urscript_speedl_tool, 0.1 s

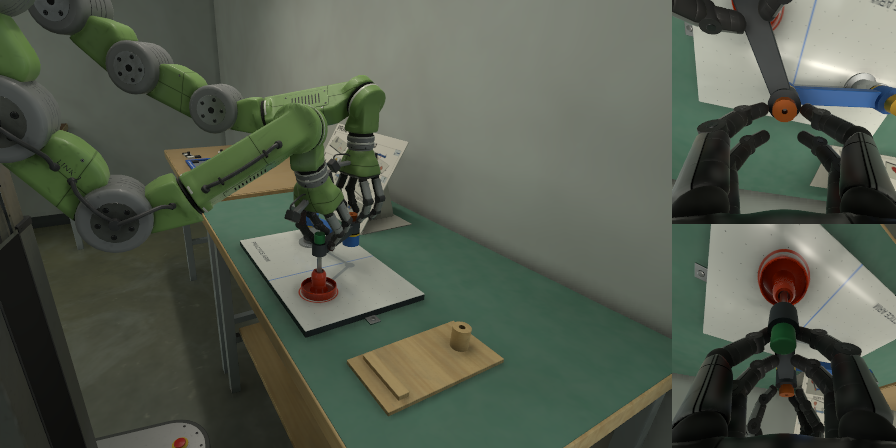R -11 329 735, 19 93 33, -86 -1 51, 19, tips 19 -17 147, 18 18 147, -18 15 146, -18 -14 146. L 57 312 841, 0 100 0, -65 0 76, 34, tips 19 25 146, 18 -25 146, -18 -25 147, -18 25 147. Base. Camera 461, 1 38 93, 100 -2 0

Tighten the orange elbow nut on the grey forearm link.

speedl(in_tool([0.000, 0.000, 0.000, 0.00, 0.00, 0.00]), a=5) # right
rq_move(246) # right
set_thumb([0.000, 0.000, 0.000]) # right
set_index([0.000, 0.000, 0.000]) # right
set_middle([0.000, 0.000, 0.000]) # right
set_ring([0.000, 0.000, 0.000]) # right
speedl(in_tool([0.010, 0.041, -0.003, 0.00, -0.02, -2.22]), a=5) # left
rq_move(185) # left
set_thumb([0.000, 0.000, 0.000]) # left
set_index([0.000, 0.000, 0.000]) # left
set_middle([0.000, 0.000, 0.000]) # left
set_ring([0.000, 0.000, 0.000]) # left
set_base([0.000, 0.000, 0.00])
